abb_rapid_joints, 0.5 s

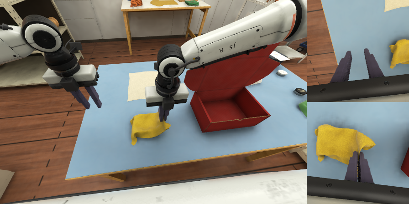R joints 113 22 -117 113 -76 66 -99, 377 -70 82, 0 0 -100, 3 -100 0, 3. L joints 94 48 -89 108 94 -94 63, 438 207 127, 0 0 -100, 4 -100 0, 35. Torso joints 324. Base. Head -6 52. Camera 145 -7 487, 62 -6 -78, -10 -100 0
T_ROB_R: MoveAbsJ [113.4,22.3,-116.9,113.4,-75.8,66.1,-99.0], vmax, fine, tool0;
T_ROB_R: g_MoveTo 3.4;
T_ROB_L: MoveAbsJ [94.3,47.8,-88.5,108.1,94.1,-93.5,62.6], vmax, fine, tool0;
T_ROB_L: g_MoveTo 34.8;
Set_torso [324.2];
Set_base [0.0,0.0,0.0];
Set_head [-5.6,51.7];

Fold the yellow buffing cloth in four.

T_ROB_R: MoveAbsJ [110.3,30.6,-124.9,117.2,-84.5,61.0,-102.1], vmax, fine, tool0;
T_ROB_R: g_MoveTo 1.9;
T_ROB_L: MoveAbsJ [94.3,47.8,-88.6,108.2,94.0,-93.4,62.6], vmax, fine, tool0;
Set_base [-0.1,0.0,0.0];
